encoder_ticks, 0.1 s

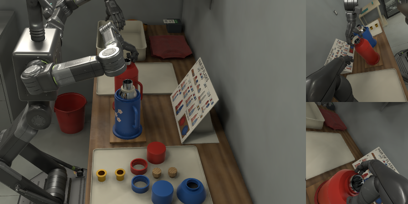R joints 108 8 -90 105 72 -75 71, 397 121 295, 0 -1 -100, 86 51 0, 68, tips 15 5 125, 24 87 126, 6 88 125, -10 41 62, -22 40 56. L joints 147 89 -115 102 126 -94 -42, 326 405 371, 0 0 -100, -42 91 0, 96, tips 15 30 112, 21 -123 113, 4 -123 114, -12 -124 110, -29 -119 90. Torso joints 318. Base. Camera 341 -1527 1181, 10 82 -57, 99 -10 4
3282,2140,1027,3242,2867,1200,2857,68,15,5,125,24,87,126,6,88,125,-10,41,62,-22,40,56,3726,3060,738,3204,3477,980,1573,96,15,30,112,21,-123,113,4,-123,114,-12,-124,110,-29,-119,90,318,0,0,2048

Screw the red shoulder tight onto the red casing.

3230,2197,1059,3218,2964,1330,2505,68,15,4,125,23,87,126,6,88,125,-10,41,64,-22,40,58,3725,3060,738,3203,3477,980,1572,96,15,31,112,21,-123,113,4,-123,114,-12,-124,110,-29,-120,89,318,0,0,2048
